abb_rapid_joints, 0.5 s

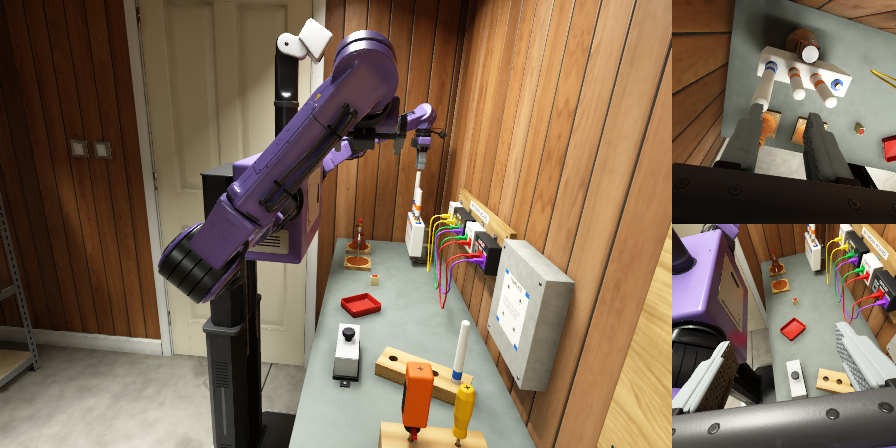R joints 137 98 94 108 116 127 -84, 276 -322 580, 2 87 -49, 100 -2 0, 94. L joints 121 67 80 50 -35 -145 -134, 481 628 411, 1 0 -100, 11 -99 0, 40. Torso joints 832. Base. Camera 295 -997 642, -10 95 -30, 99 11 5
T_ROB_R: MoveAbsJ [136.8,97.6,94.5,108.3,116.2,127.0,-83.9], vmax, fine, tool0;
T_ROB_R: g_MoveTo 94.0;
T_ROB_L: MoveAbsJ [120.9,67.0,80.4,50.2,-35.0,-145.2,-134.4], vmax, fine, tool0;
T_ROB_L: g_MoveTo 40.0;
Set_torso [831.7];
Set_base [0.0,0.0,0.0];

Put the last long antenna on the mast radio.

T_ROB_R: MoveAbsJ [136.7,97.7,94.5,108.4,116.1,127.1,-84.1], vmax, fine, tool0;
T_ROB_L: MoveAbsJ [123.0,75.0,79.2,87.5,-30.5,-135.0,-102.0], vmax, fine, tool0;
